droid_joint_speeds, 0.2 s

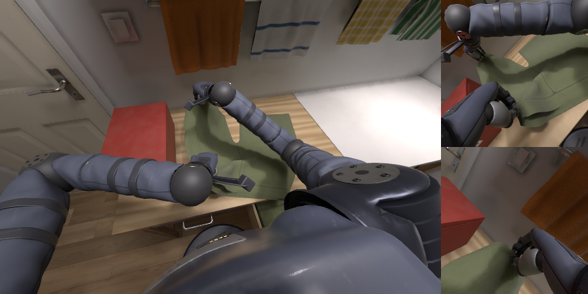R joints 36 29 -31 112 15 -74 34, 624 -169 313, 38 3 -93, 92 8 38, 0, tips 16 47 121, 19 62 126, 3 58 125, -13 53 122, -27 55 109. L joints 74 5 -91 132 39 -101 90, 307 -88 277, -1 1 -100, -88 48 1, 0, tips 18 -48 121, 16 -61 126, 4 -56 125, -12 -51 122, -27 -53 109. Torso joints 678. Base. Head -25 55. Camera 115 -31 724, 52 -24 -82, -42 -91 0

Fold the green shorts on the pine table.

[0.02, -0.03, -0.02, -0.02, -0.02, -0.01, 0.00, 1.00, 0.000, 0.000, 0.000, 0.000, 0.000, 0.000, 0.000, 0.000, 0.000, 0.000, 0.000, 0.000, 0.000, 0.000, 0.000, 0.01, 0.01, 0.01, 0.01, 0.01, 0.00, -0.01, 1.00, 0.000, 0.000, 0.000, 0.000, 0.000, 0.000, 0.000, 0.000, 0.000, 0.000, 0.000, 0.000, 0.000, 0.000, 0.000, 0.000, -0.002, 0.000, -0.01, 0.00, 0.00]
